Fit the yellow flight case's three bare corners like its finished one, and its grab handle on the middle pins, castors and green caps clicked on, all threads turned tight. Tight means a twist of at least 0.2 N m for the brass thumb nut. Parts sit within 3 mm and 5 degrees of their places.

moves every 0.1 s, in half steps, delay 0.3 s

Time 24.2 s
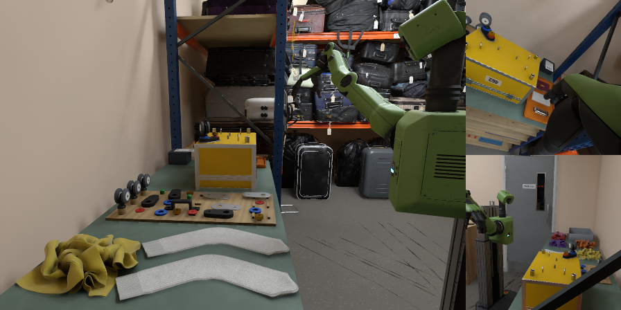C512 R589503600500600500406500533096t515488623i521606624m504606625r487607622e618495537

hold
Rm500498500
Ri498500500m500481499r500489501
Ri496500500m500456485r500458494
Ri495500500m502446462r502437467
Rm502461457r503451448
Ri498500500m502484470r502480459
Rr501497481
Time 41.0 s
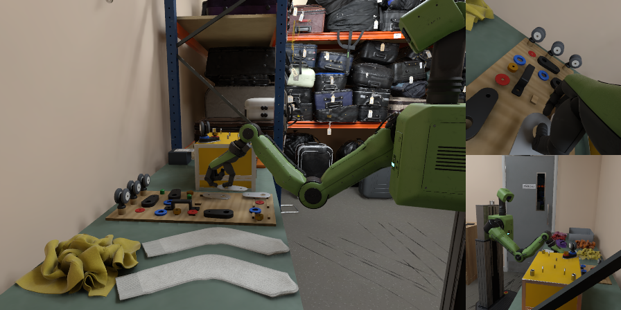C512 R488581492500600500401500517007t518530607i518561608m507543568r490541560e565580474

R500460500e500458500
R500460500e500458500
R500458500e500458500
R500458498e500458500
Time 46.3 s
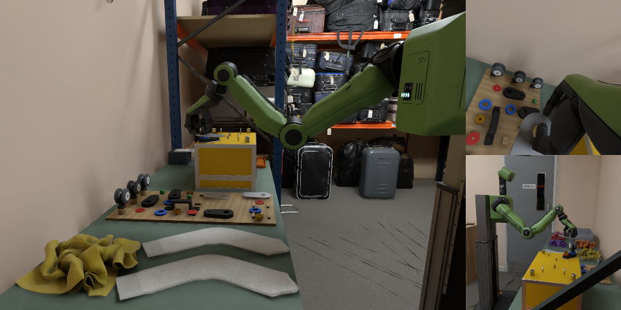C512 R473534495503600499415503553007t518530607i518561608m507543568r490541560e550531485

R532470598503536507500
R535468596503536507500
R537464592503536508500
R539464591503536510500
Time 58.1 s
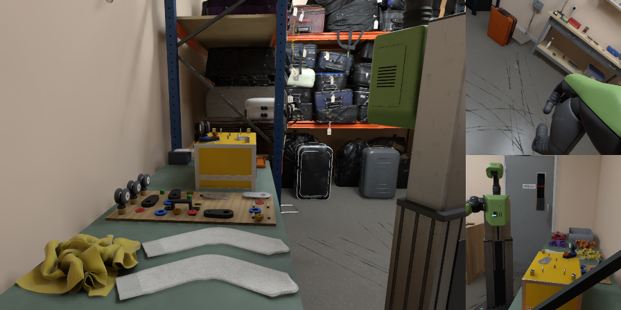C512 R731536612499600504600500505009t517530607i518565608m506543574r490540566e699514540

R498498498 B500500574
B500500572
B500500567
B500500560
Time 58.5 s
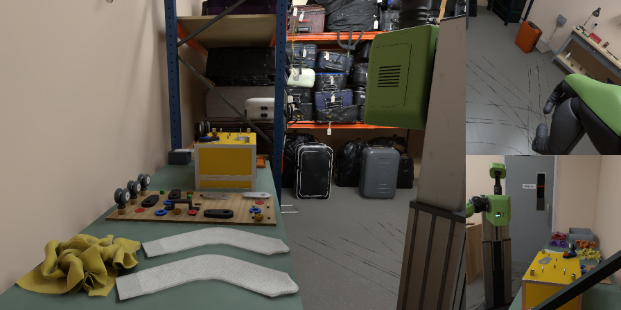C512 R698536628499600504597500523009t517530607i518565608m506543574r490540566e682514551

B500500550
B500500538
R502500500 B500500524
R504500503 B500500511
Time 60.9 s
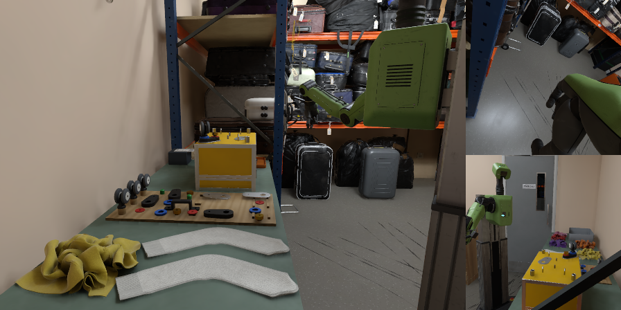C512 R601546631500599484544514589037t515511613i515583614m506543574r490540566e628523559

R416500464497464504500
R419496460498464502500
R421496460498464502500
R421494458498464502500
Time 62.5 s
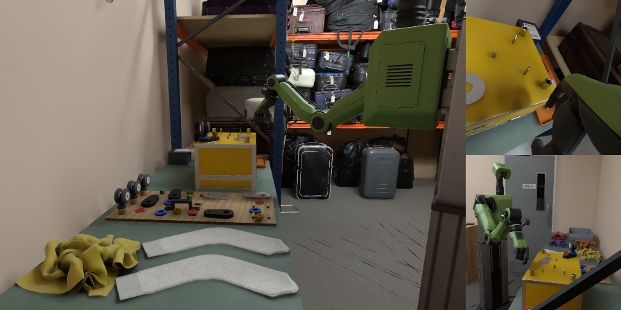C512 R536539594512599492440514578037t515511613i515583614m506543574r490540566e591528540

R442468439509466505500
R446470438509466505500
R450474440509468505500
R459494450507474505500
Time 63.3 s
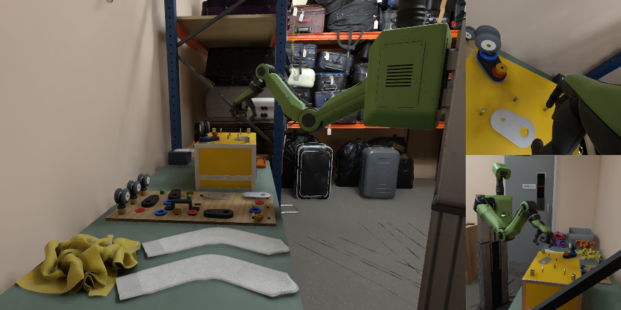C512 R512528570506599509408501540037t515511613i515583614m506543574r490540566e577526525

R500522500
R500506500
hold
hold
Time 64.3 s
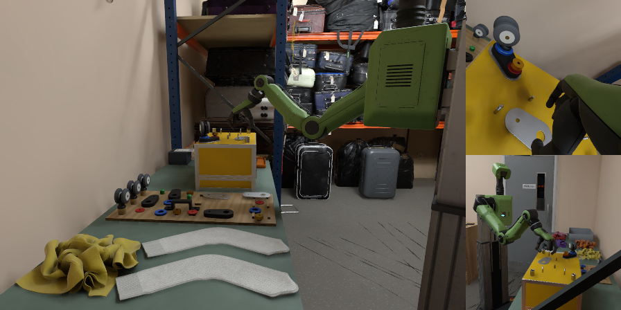C512 R509539568504599511407499536037t515511613i515583614m506543574r490540566e579533521

R502536500
R500520500
hold
R500508498
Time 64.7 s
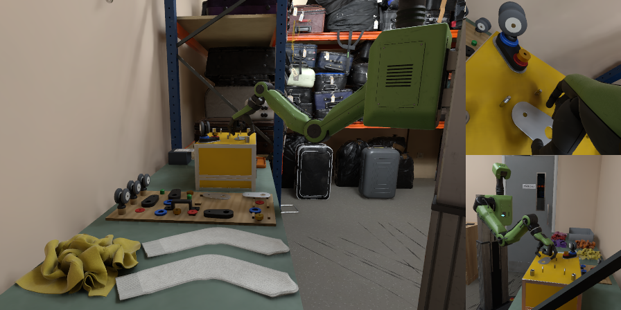C512 R510547568504599511406500535037t515511613i515583614m506543574r490540566e581536520

Rt501500500
hold
Rt501500500i501500500
hold
R500506500
Rt501500500
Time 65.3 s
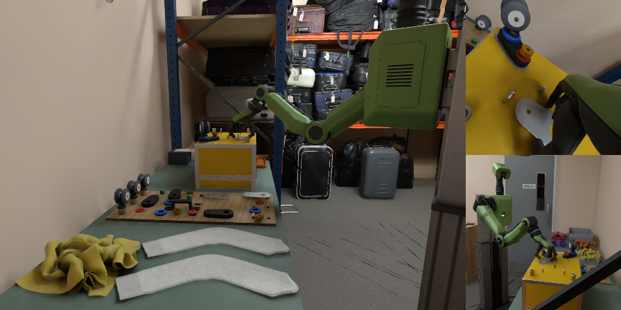C512 R510549568504599511406499535037t515511613i515582613m506543574r490540566e582537519

Rt501504495i501496494
R500512498t501505494i501495494
R500516498t501505495i501495496
R500510500t501505498i501495499
hold
Rt500502500i500498500
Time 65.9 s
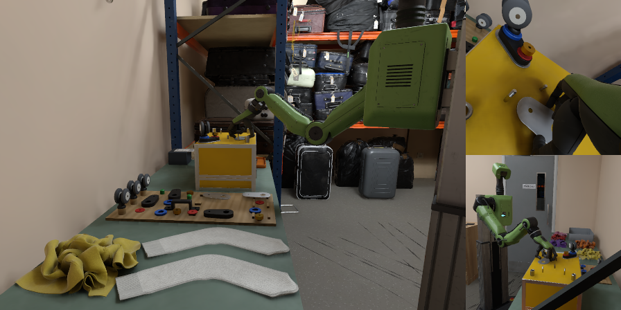C512 R510550568504599511407500535030t515515608i516578608m506543574r490540566e582537519

Rt500505499i501495499m500500497r500500497
hold
Rm500500497r500500497
Rm500500497r500500497
Rm500500497
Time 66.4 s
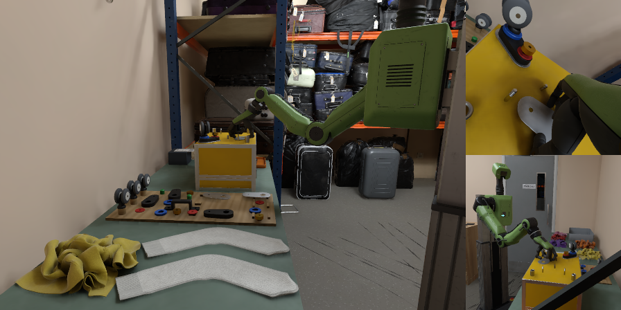C512 R510550568504599511407500536029t516517607i516579607m506543572r490540564e582537519

Rm500500497r500500497
hold
Rm500500497r500501497
hold
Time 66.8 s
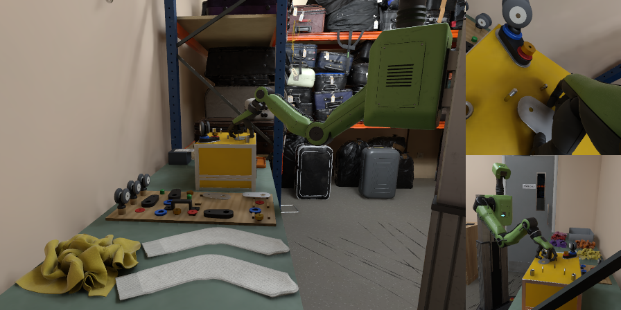C512 R510550568504599511407500536029t516517607i516579607m506543568r490540560e582538519

Rm500500497r500501498
R498504500
R498498500m500501498r500501499
R498488500
R498474500
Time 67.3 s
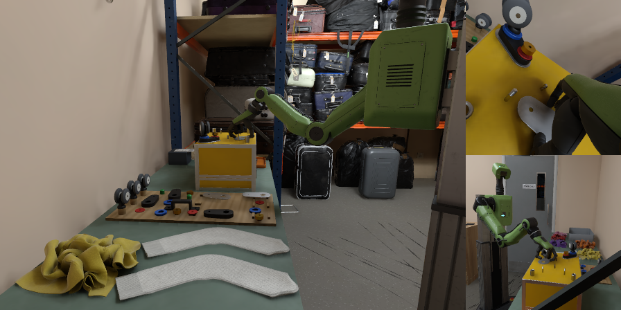C512 R510550568504599511407500536029t516517607i516579607m506543564r490542557e582538519

R500458498
R502450498
R500456500
R500474500
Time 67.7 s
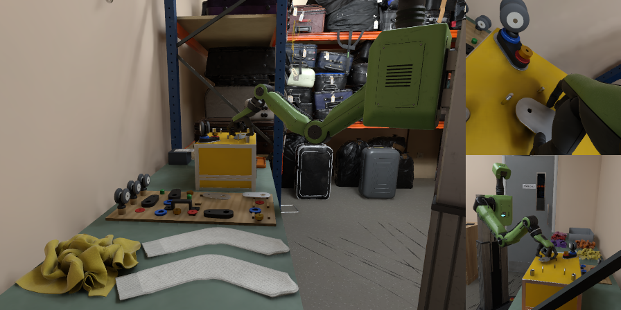C512 R510547568504599511406500535029t516517607i516579607m506544563r490542556e581536519

R500488500
hold
hold
hold
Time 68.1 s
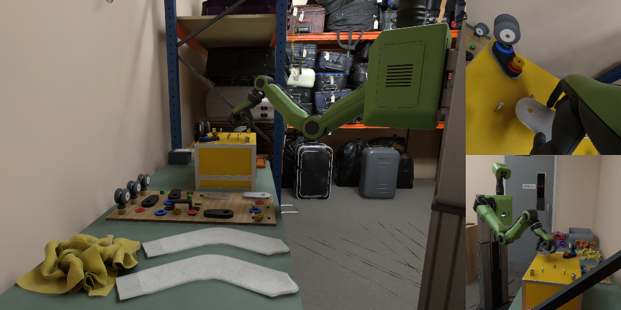C512 R510539568504599511406500535029t516517607i516579607m506544563r490542556e579532521

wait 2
R500484500
R499470504
R497456518500506500500
R497454536498512500500
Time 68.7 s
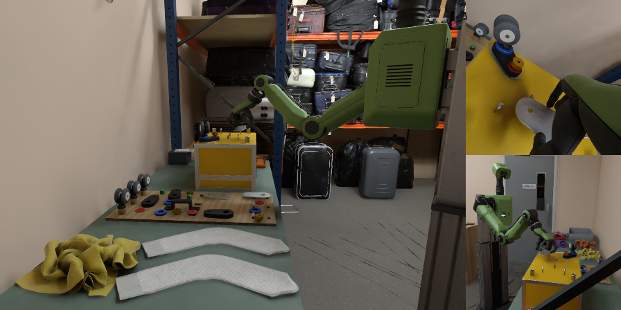C512 R510539568505599511406500535029t516517607i516579607m506544563r490542556e579532521

R497470560496522501500
R500490581493530503500
R507498592493532503500
R513500595495532505500
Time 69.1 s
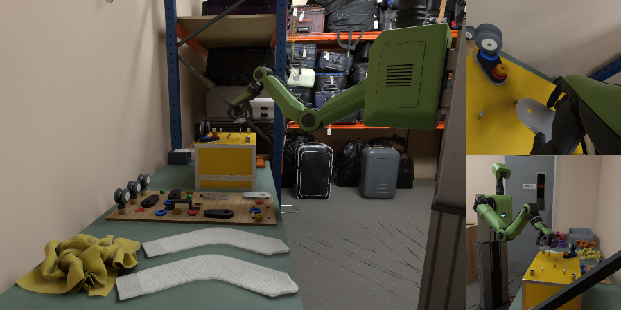C512 R509530573505599510409501541029t516517607i516579607m506544563r490542556e577526526

R517500593495534507500
R522500588495534507500
R522506572495526505500
R521516553497520506500
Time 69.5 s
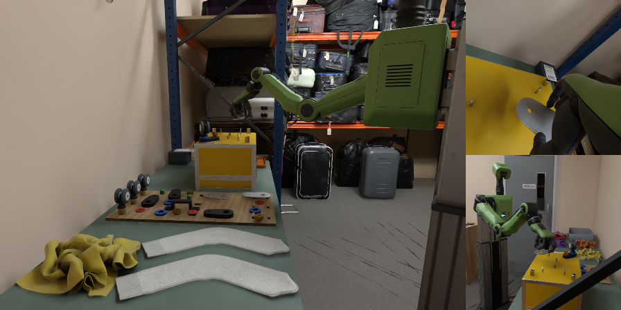C512 R511530593504600503422501562029t516517607i516579607m506544563r490542556e578516536

R512516528499512504500
R506514511
R502508502
hold
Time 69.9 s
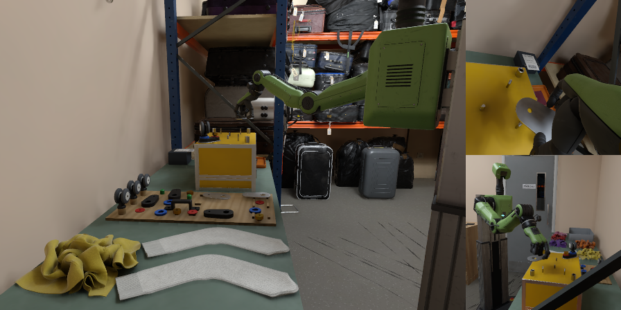C512 R515532607500600499435501576029t516517607i516579607m506544563r490542556e581509543

hold
hold
hold
R500504498
R500512498
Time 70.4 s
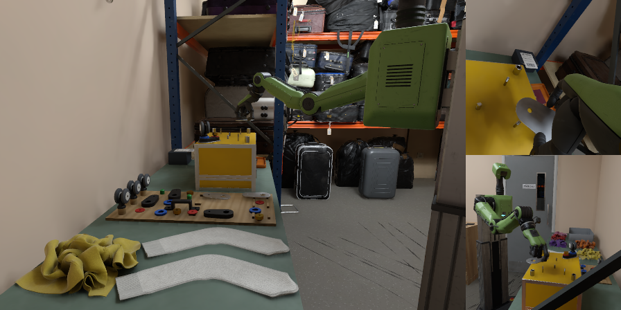C512 R515533607500600500435500576029t516517607i516579607m506544563r490542556e582510543

R502524498
R502532500502500500500
R502532500
R502528498502502502500
R502524498
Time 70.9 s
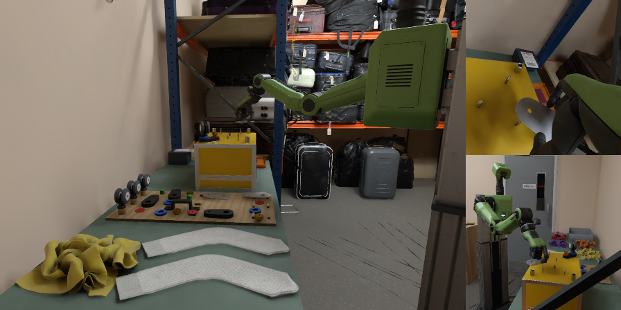C512 R515536607500600500435500576029t516517607i516579607m506544563r490542556e583512543

R502518500
R500512500
R500508500
hold
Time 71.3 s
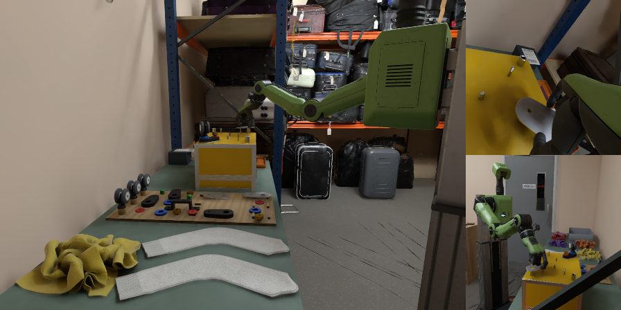C512 R516542607499600501436499577029t516517607i516579607m506544563r490542556e584517542

hold
hold
hold
hold
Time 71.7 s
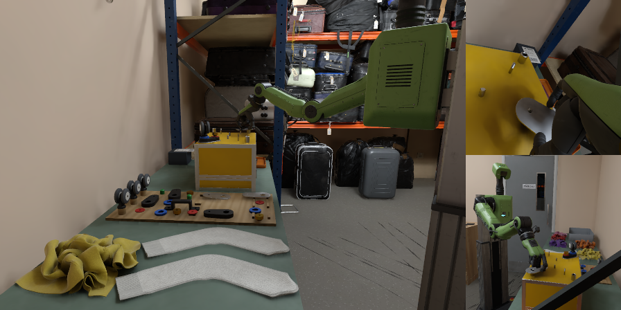C512 R516544607499600501436499577029t516517607i516579607m506544563r490542556e585518541

R500504500
R500508500
R500516498
R500520498
R500518498
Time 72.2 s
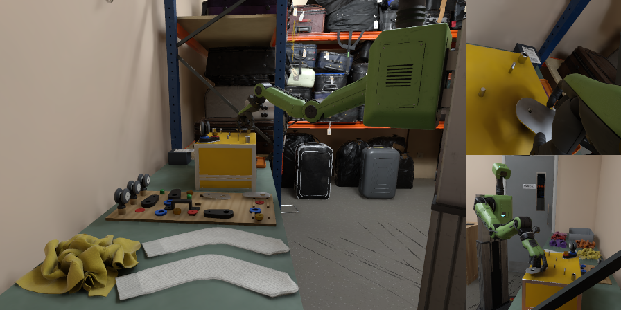C512 R516545607499600501436499577029t516517607i516579608m506544563r490542556e585518541

R500512500
hold
hold
hold
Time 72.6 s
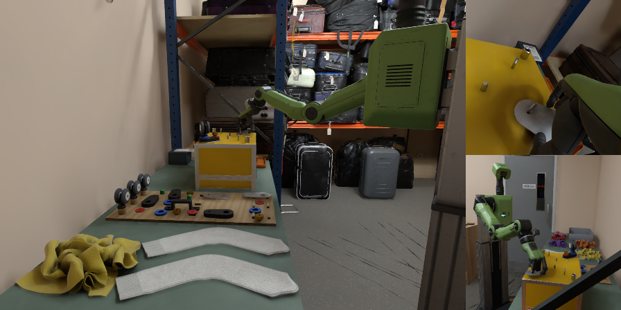C512 R516549607499600501436499577029t516517607i516579608m506544563r490542556e585519541

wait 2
Rt499502499i500497499
Rt499500500i500499500
Rt500498500i500502502
Rt500497502i500503505
Rt499495504i499503504m500500502r500499502
Ri499501502m500499506r500499505
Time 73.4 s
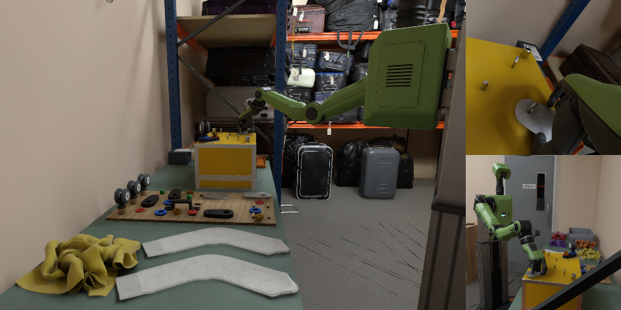C512 R516549607499600501436499577030t516517607i516579608m506544563r490542556e585519541

R500496500m500500506r500499505
R500488500m500500506r500499506
R500472500t500501500m500500505r500499505
R500450500m500500504
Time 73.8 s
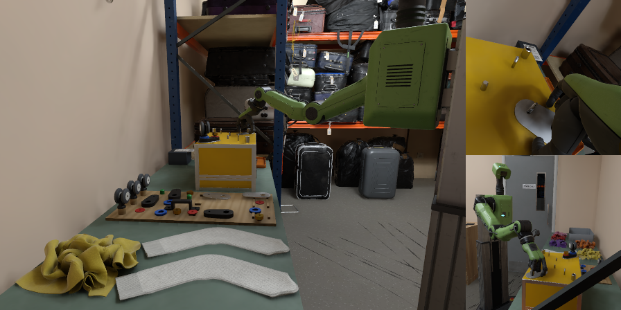C512 R516549607499600501436499577036t515512611i515582612m506544567r490541560e585519541

R500444500
R500454498
R500474498m500500501
hold
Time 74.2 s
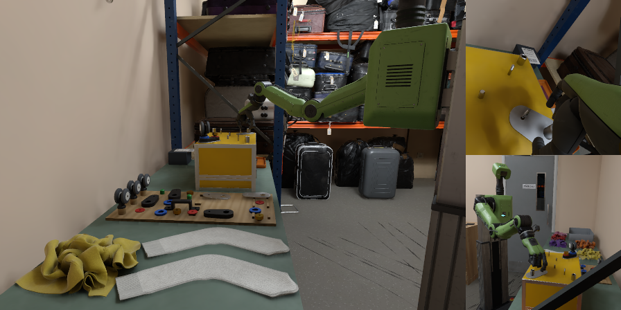C512 R516540607499600501436498577035t515513611i515582612m506544573r490540566e584515542

hold
hold
hold
hold
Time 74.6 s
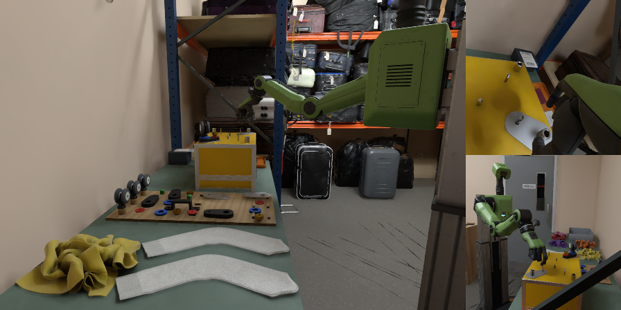C512 R516536607499600501436499577035t515513611i515582612m506544574r490540566e584514542

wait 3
R498502500
hold
hold
R500498500
B500500499
B500500491
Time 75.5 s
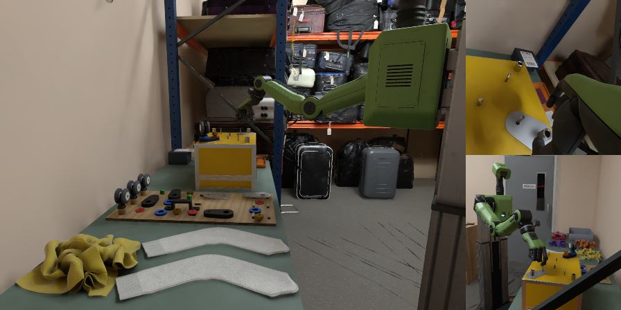C512 R516537607499600501436499577035t515513611i515582612m506544574r490540566e583514542

B500500475
R504500501 B500500456
R506500503 B500500443
B500500436
R500498500 B500500435
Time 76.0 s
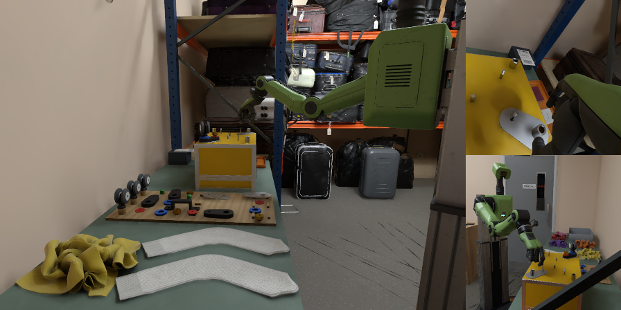C512 R521537610499600501438499579035t515513611i515582612m506544574r490540566e587514544

B500500440
R498500498 B500500451
B500500465
R498500500 B500500483
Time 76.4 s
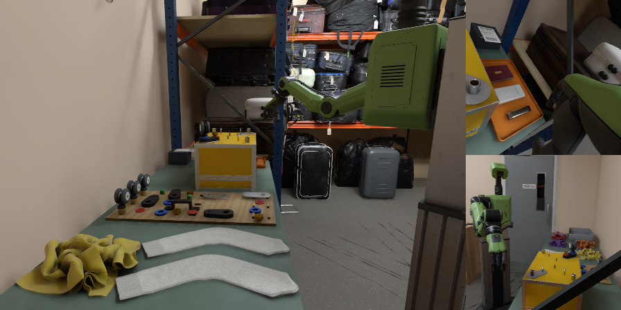C512 R555537627499600501454499589035t515513611i515582612m506544574r490540566e606514549

R496500499 B496500496
R494500499 B486500502
B473500501
R507492493500500500500 B460500500
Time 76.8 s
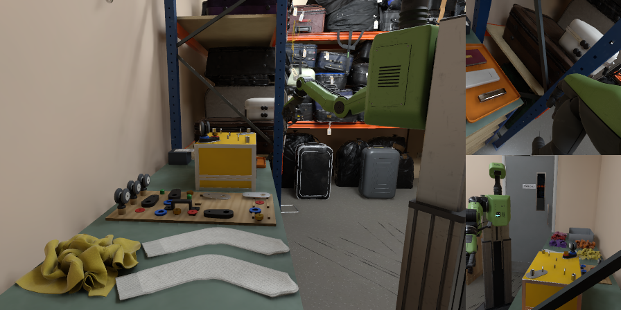C512 R576537633499600501464499593035t515513611i515582612m506544574r490540566e619514550

B450500500
B443500500
B439500500
B438500500
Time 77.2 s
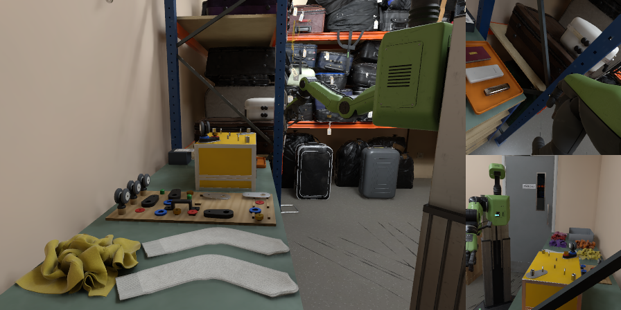C512 R580537625499600500464499593035t515513611i515582612m506544574r490540566e624514541

B438500500
B441500499
B448500499
B457500499
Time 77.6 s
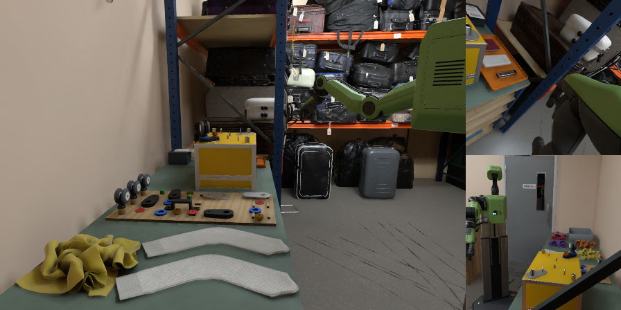C512 R596537599499600501464499593035t515513611i515582612m506544574r490540566e641514513

B468500500
B480500500
B492500501
B500500505
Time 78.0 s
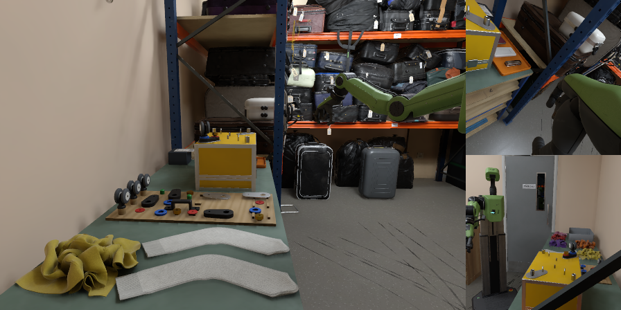C512 R608536580499600501464499593035t515513611i515582612m506544574r490540566e651514497

B502500512
B501500521
R497498495 B500500530
B499500537
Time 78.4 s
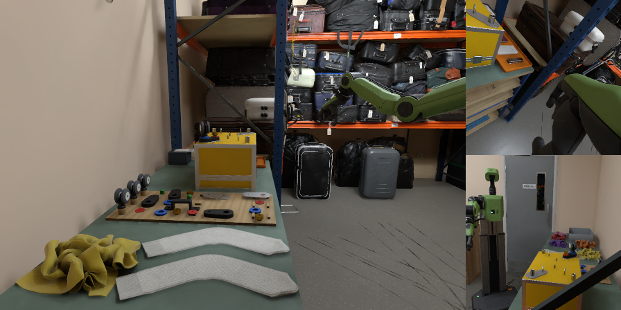C512 R609536577499600501464499593035t515513611i515582612m506544574r490540566e652514495

B499500544
B500500551
R498502502 B500500557
B500500563
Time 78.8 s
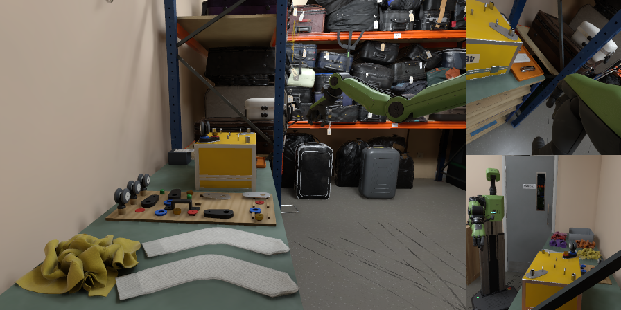C512 R592536572499600501456499590035t515513611i515582612m506544574r490540566e642514494

B500500568
B500500572
B500500576
B500500579
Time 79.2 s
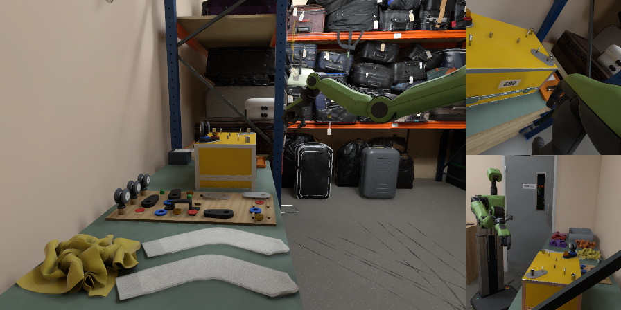C512 R561537559499600500441499581035t515513611i515582612m506544574r490540566e624513490

R498500498 B500500581
B500500582
B500500583
B500500583
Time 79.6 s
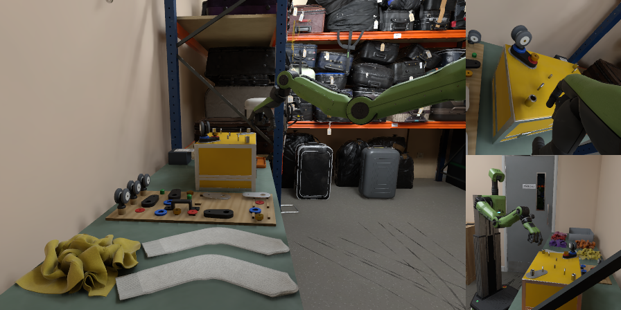C512 R524537532499600500424499565035t515513611i515582612m506544574r490540566e601513479

B500500582
B500500579
B500500575
B500500572
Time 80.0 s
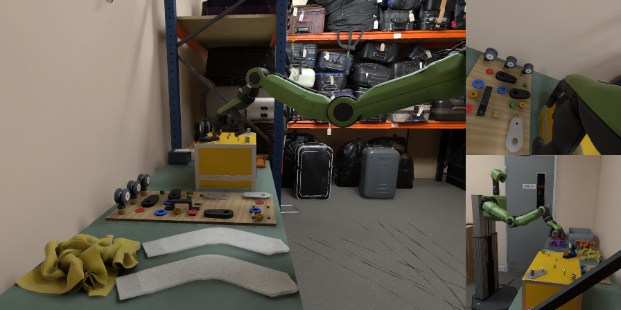C512 R492537494499600500410499544035t515513611i515582612m506544574r490540566e580513462

B500500569
R500498500 B500500563
B500500557
B500500550
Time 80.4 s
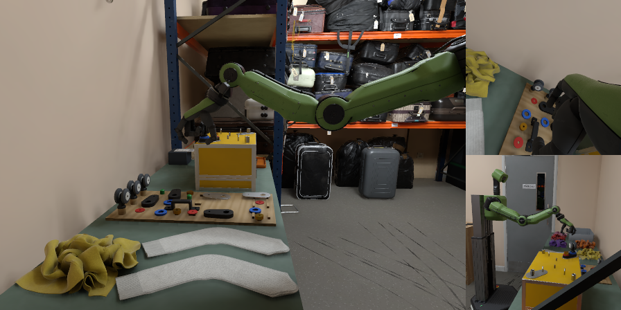C512 R471537453499600499403499522035t515513611i515582612m506544574r490540566e564513442

R502500500 B500500543
B500500536
R500500502 B500500529
B500500521
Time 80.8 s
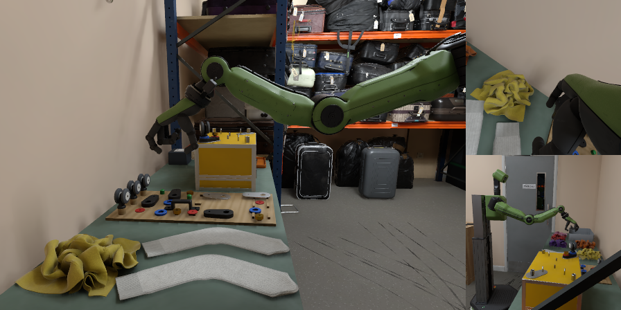C512 R462537419499600499400499505035t515513611i515582612m506544574r490540566e556513425

B500500512
R502500502
hold
hold
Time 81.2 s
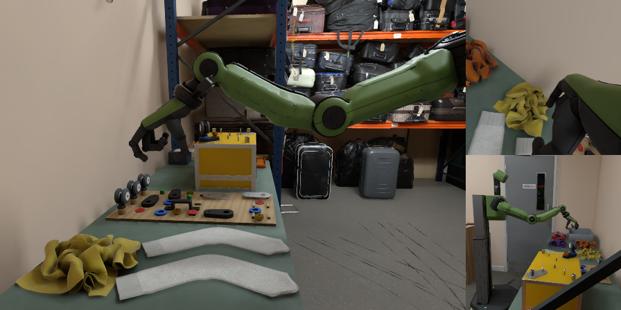C512 R460537401499600500400499496035t515513611i515582612m506544574r490540566e552513415

hold
hold
R503508508500504498500t500498502i500501502
R507518523499510496500
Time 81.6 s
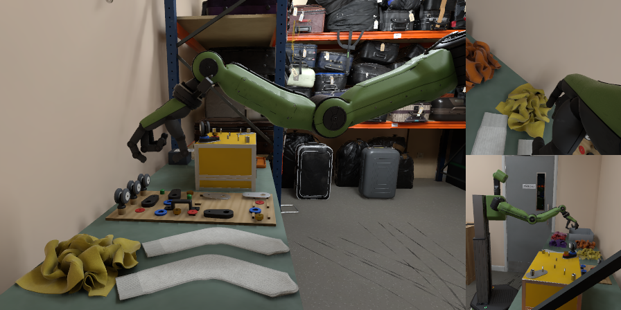C512 R460537400499600500400499495035t515513611i515582612m506544574r490540566e552514415

R512536546497518492500
R517550563496526487500
R522558574496532485500
R525560578496534485500
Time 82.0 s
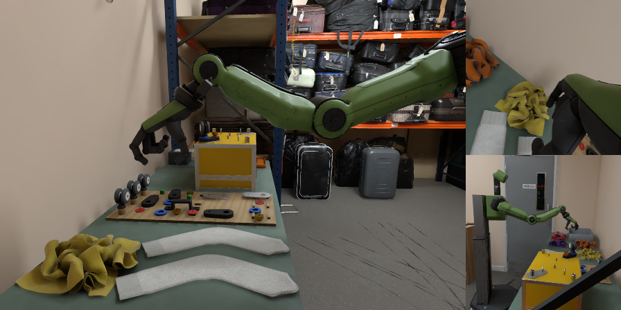C512 R461539403501600499400501499037t515511612i515583614m506544574r490540566e553515416

R531558581498534488500
R532556583498534488500
R534552584498536488500
R537550582500536488500
